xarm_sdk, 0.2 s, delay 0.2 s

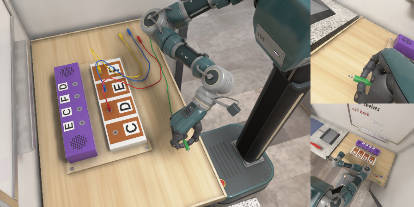R 405 136 64, 9 31 -95, 99 6 12, 1, tips 18 34 106, 18 56 108, 7 44 65, -10 41 58, -22 41 53. Base. Camera 618 459 824, -20 -54 -82, -94 35 -1
arm.set_servo_cartesian([405.0, 135.9, 63.7, 173.0, -17.4, 95.3])
arm.set_gripper_position(9)
arm.move_thumb(17.5, 34.2, 106.3)
arm.move_index(18.5, 56.4, 107.9)
arm.move_middle(6.8, 43.9, 65.2)
arm.move_ring(-10.3, 41.3, 58.3)
arm.move_little(-21.5, 40.9, 52.8)
base.move(0.0, 0.0, 0.0)

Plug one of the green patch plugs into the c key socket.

arm.set_servo_cartesian([445.9, 105.0, 79.0, 168.4, 0.1, 104.8])
arm.set_gripper_position(5)
arm.move_thumb(18.6, 36.7, 105.0)
arm.move_index(18.6, 53.2, 106.2)
arm.move_middle(6.7, 43.9, 65.9)
arm.move_ring(-9.6, 41.0, 58.9)
arm.move_little(-21.0, 40.9, 52.8)
